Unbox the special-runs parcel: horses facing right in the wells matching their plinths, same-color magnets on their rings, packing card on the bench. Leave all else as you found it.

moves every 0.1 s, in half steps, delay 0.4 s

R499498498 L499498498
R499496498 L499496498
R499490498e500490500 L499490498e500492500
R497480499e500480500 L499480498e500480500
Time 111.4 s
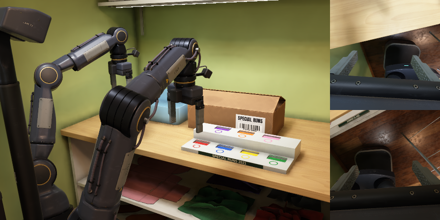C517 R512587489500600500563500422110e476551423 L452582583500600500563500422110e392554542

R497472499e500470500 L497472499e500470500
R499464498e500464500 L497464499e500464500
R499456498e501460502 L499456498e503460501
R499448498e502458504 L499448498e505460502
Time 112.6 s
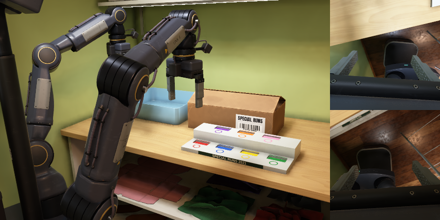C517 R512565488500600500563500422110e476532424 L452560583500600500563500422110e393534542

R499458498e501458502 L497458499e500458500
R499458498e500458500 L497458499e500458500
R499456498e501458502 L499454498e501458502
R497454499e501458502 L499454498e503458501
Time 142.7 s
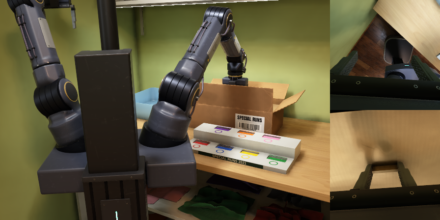C517 R578613626500600499586500449049e549512568 L388516610500600500600500504110e385488538

R499388498
R496390497
R485398497
R468416494500502500500
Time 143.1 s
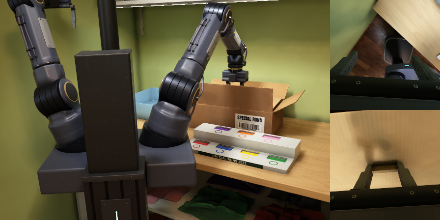C517 R578602626500600499586500449049e547508565 L388516610500600500600500504110e385488538

R442436492
R415450488
R393462486
R390476483
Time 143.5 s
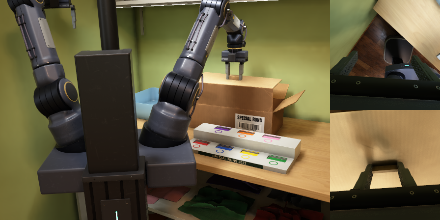C517 R576580626500600500586500449049e544501558 L388516610500600500600500504110e385488538

R386486485501502502500
R386494485
R386498485
R386500485
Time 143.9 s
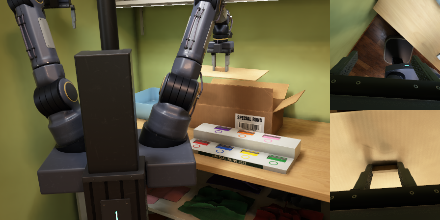C517 R557570624500600500586500448049e538494551 L388516610500600500600500504110e385488538

R389500486
R384500486500502500500
R388500484
R385500484
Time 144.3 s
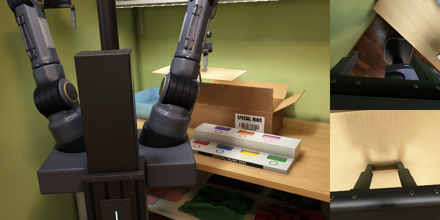C517 R533569621500600500585500448049e533490546 L388516610500600500600500504110e385488538

R388504484
R389510486501502502500
R403528488
R424552488e472512533
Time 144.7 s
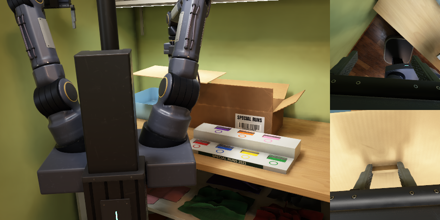C517 R509570618500600500585500447049e528488545 L388516610500600500600500504110e385488538

R446576492
R466596495
R482608496
R495610498
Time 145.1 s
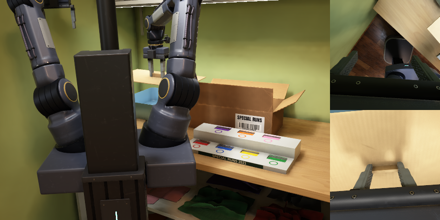C517 R485576615500600500584500446049e519489551 L388516610500600500600500504110e385488538

R501612497
R504612498
R501610497
R501606497
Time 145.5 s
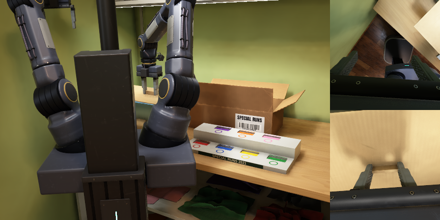C517 R479596615500600500584500446049e515492558 L388516610500600500600500504110e385488538

R501594497
R501580497
R502556499
R502536499
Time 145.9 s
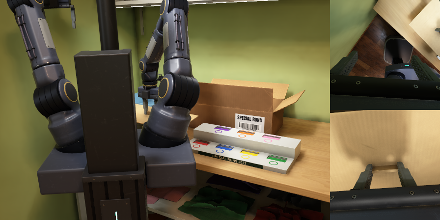C517 R479620615500600500584500446049e509501570 L388516610500600500600500504110e385488538

R502518499
R500510500
R499506498
hold
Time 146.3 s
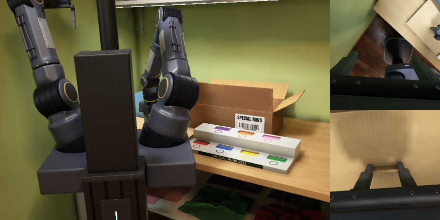C517 R480636615500600500584500446049e503511580 L388516610500600500600500504110e385488538

hold
R499502498502500504517
hold
hold
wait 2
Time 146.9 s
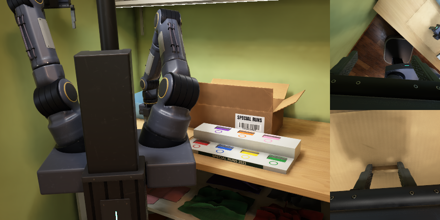C517 R480638615501600499584499446049e502512581 L388516610500600500600500504110e385488538

hold
R504478498
R506438499
R508404498e537446454
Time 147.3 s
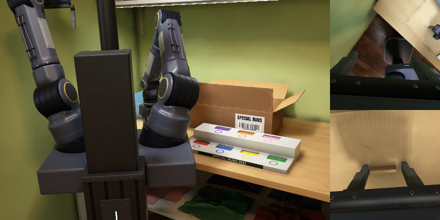C517 R480638615500600500584500446066e503512581 L388516610500600500600500504110e385488538

R514392497e543444444
R526390498e545448440
R536392499e544452438
R546396498502500499500e547458439
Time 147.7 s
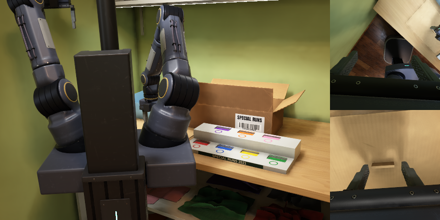C517 R480630615499600500584501446066e505508578 L388516610500600500600500504110e385488538

R555406498
R569412498
R579420499
R587434497501498497500
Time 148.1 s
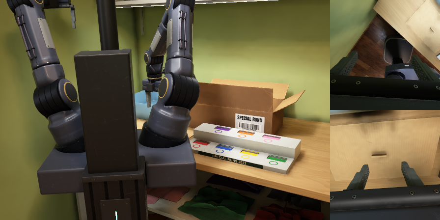C517 R488604615499600501584501446066e517494562 L388516610500600500600500504110e385488538

R596444497
R601454499502498499500
R607464498
R610472499
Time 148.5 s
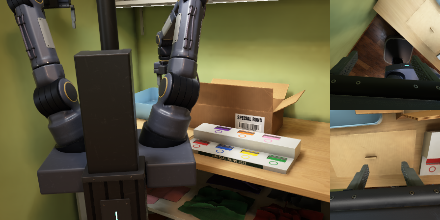C517 R501588615500600501584501446066e525490552 L388516610500600500600500504110e385488538

R610480499502500499500
R612488498
R614494497502498499500
R612498498502498499500
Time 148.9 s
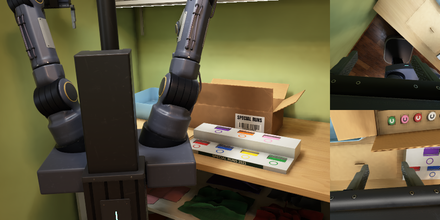C517 R523579615500600503585501447066e532488543 L388516610500600500600500504110e385488538

R610502499503498496500
R609506497
R602510496502500499500
R575508497502500499500
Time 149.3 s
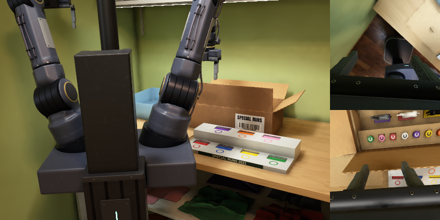C517 R550577615500600504586502448066e538490541 L388516610500600500600500504110e385488538

R535504497
R506498499
hold
hold
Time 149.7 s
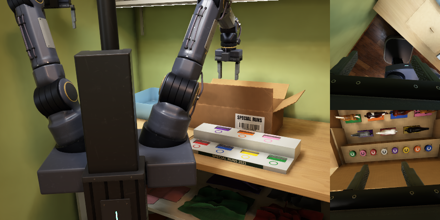C517 R571579615501600505586502449066e542493544 L388516610500600500600500504110e385488538

R526506502500472500470
R553512506498446501500
R566516506498434501500
R566516506497430499500
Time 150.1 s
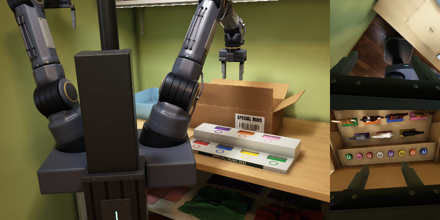C517 R572579615501600505586501449066e542493544 L388516610500600500600500504110e385488538

R568518505499430498500
R566520506499432498500
R567524508499430498500
R567528508499430498500
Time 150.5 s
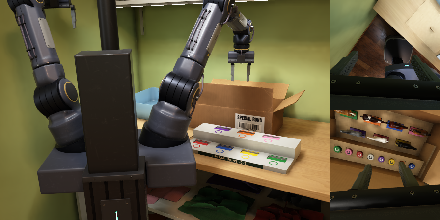C517 R585582617499600504600501492041e549499550 L388516610500600500600500504110e385488538

R566534506499432498500
R568540505498430496500
R566552506498432496500
R560560507501440497500
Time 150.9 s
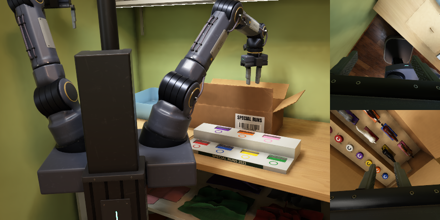C517 R598587618498600502594501535036e555505554 L388516610500600500600500504110e385488538

R543568504501456497500
R523560501501476497500
R506534499501490497500
R501510497500496500500
